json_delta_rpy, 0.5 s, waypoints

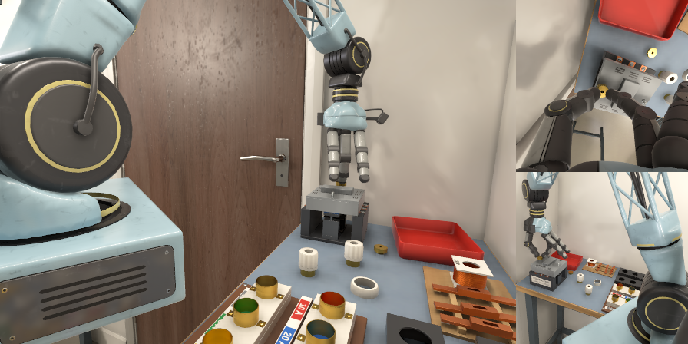R 644 85 141, -1 -2 -100, -67 -74 3, 8, tips 0 -15 177, 30 125 157, 0 17 178, -30 125 157. Camera 88 -397 264, 53 83 -17, 84 -54 0

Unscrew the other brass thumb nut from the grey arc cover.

{"arm": {"position": {"x": -2.0, "y": -1.7, "z": -3.9}, "rotation": {"roll": -2.9, "pitch": -2.8, "yaw": 47.1}, "grip": 0.00, "thumb": {"thumb_x": 0.0, "thumb_y": 13.2, "thumb_z": -5.7}, "index": {"index_x": 0.0, "index_y": -10.0, "index_z": 8.9}, "middle": {"middle_x": 0.0, "middle_y": -19.2, "middle_z": -7.4}, "ring": {"ring_x": 0.0, "ring_y": -11.3, "ring_z": 8.7}}}
